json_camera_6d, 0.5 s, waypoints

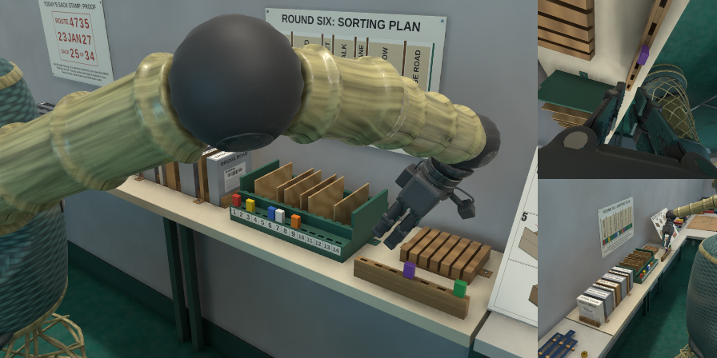R 224 95 928, -37 67 64, -63 32 -71, 18. Base. Camera 585, -3 -92 -40
{"arm": {"position": [0.224, 0.095, 0.928], "rotation": [0.680, 0.668, -0.302, -0.631, 0.323, -0.706], "gripper": 0.018}, "base": [0.000, 0.000, 0.000]}

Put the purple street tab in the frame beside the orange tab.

{"arm": {"position": [0.255, 0.117, 0.905], "rotation": [0.682, 0.664, -0.307, -0.630, 0.321, -0.707], "gripper": 0.018}, "base": [0.000, 0.000, 0.000]}
